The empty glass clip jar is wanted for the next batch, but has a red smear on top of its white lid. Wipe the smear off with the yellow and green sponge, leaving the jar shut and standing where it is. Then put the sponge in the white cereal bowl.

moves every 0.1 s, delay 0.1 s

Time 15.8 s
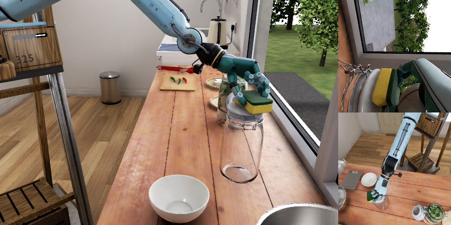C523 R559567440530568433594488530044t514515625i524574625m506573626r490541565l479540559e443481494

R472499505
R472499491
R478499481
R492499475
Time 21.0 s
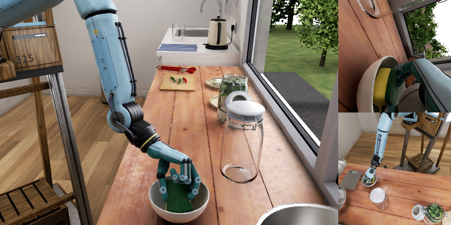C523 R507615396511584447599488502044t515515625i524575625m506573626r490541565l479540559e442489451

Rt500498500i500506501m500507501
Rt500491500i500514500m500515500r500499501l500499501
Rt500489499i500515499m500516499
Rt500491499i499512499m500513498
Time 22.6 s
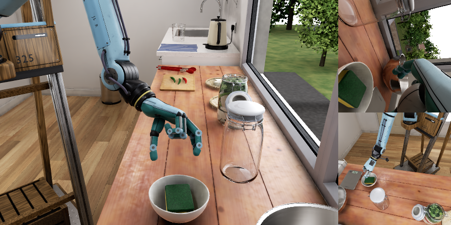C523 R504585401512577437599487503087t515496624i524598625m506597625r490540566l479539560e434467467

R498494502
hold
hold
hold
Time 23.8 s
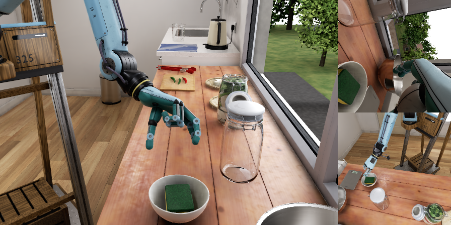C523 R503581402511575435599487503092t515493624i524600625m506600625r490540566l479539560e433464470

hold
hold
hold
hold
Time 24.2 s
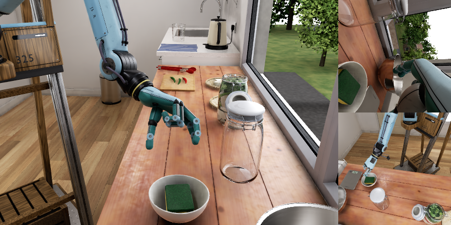C523 R503581402511575435599487503092t515493624i524600625m506600625r490540566l479539560e433464470

done
